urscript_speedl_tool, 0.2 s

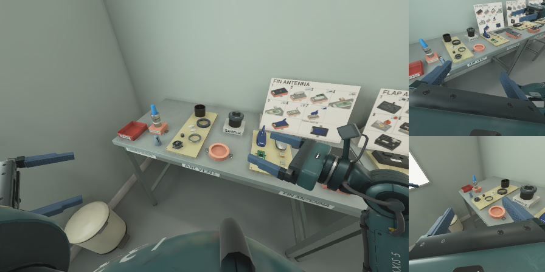R 160 254 255, -69 19 70, 71 -1 70, 110. L -298 267 172, 70 36 62, 57 23 -79, 110. Base. Camera 519, 0 65 76, 100 0 0

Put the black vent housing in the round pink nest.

speedl(in_tool([0.000, 0.000, 0.000, 0.00, 0.00, 0.00]), a=5) # right
rq_move(0) # right
speedl(in_tool([0.000, 0.000, 0.000, 0.00, 0.00, 0.00]), a=5) # left
rq_move(0) # left
set_base([0.046, -0.013, 0.00])
